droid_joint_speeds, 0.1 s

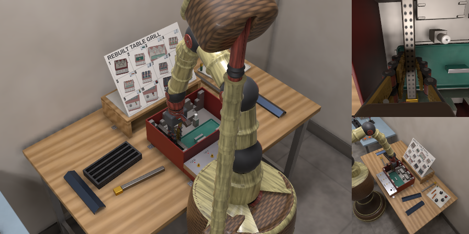R joints 19 14 47 99 0 20 -12, 460 -147 80, 0 0 -100, -12 -99 0, 19. Torso joints 293. Base. Camera -417 812 1503, 48 -53 -70, -74 -67 0

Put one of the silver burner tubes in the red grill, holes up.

[0.00, 0.00, 0.00, 0.00, 0.00, 0.00, 0.00, 0.78, 0.000, 0.000, 0.000, 0.00]
